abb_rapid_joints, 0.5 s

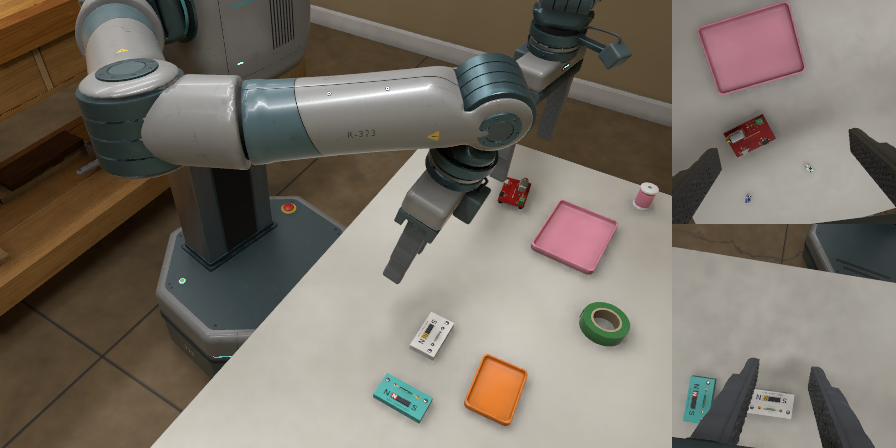R joints 102 31 -95 76 108 -106 -144, 647 -224 126, -24 -5 -97, -19 98 0, 50. L joints 99 20 -84 85 98 -99 66, 647 64 137, 0 0 -100, 0 -100 0, 128. Torso joints 556. Camera 919 -642 665, -49 52 -70, 73 69 0
T_ROB_R: MoveAbsJ [102.3,30.5,-94.7,76.4,108.1,-105.7,-143.7], vmax, fine, tool0;
T_ROB_R: g_MoveTo 49.8;
T_ROB_L: MoveAbsJ [99.0,19.9,-84.2,85.0,97.6,-99.4,66.3], vmax, fine, tool0;
T_ROB_L: g_MoveTo 128.0;
Set_torso [555.7];

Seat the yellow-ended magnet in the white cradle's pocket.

T_ROB_R: MoveAbsJ [103.0,31.0,-94.4,77.5,109.1,-106.4,-142.8], vmax, fine, tool0;
